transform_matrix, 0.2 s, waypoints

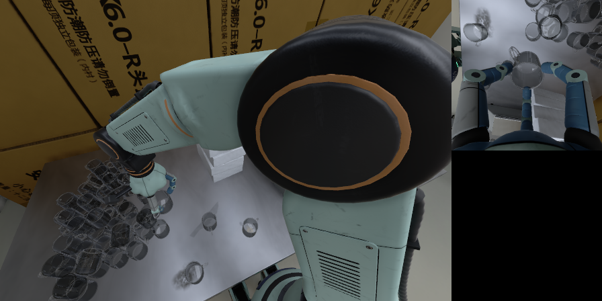R 352 276 1028, 0 0 -100, 99 -10 0, 53, tips 0 -34 146, 30 18 146, -29 17 146. Base. Head -22 47. Camera 48 180 1505, 63 -26 -73, -38 -93 0
matrix: 0.102 0.995 0.000 0.352 0.995 -0.102 0.003 0.276 0.004 0.000 -1.000 1.028; gripper: 0.053; thumb: 0.000 -0.034 0.146; index: 0.030 0.018 0.146; middle: -0.029 0.017 0.146
base: 0.000 0.000 0.000
head: -0.387 0.820

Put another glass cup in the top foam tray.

matrix: 0.272 0.962 -0.003 0.341 0.962 -0.272 -0.004 0.211 -0.004 -0.001 -1.000 1.036; gripper: 0.038; thumb: 0.000 -0.025 0.143; index: 0.018 0.010 0.143; middle: -0.018 0.010 0.142
